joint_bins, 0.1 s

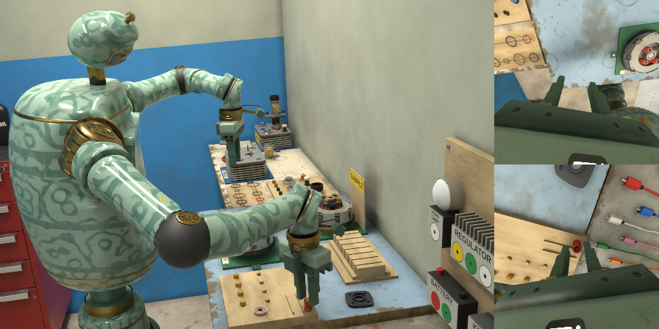R joints 63 57 -70 100 102 -102 43, 464 -327 895, 2 -1 -100, 49 -87 2, 27. L joints 102 55 -93 125 129 -109 85, 388 221 1045, 0 0 -100, -34 -94 0, 45. Torso joints 354. Base. Camera 242 -1300 1519, 11 94 -31, 99 -14 -7

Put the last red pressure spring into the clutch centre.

128 128 128 128 128 128 128 63 128 128 128 128 128 128 128 105 128 128 128 128
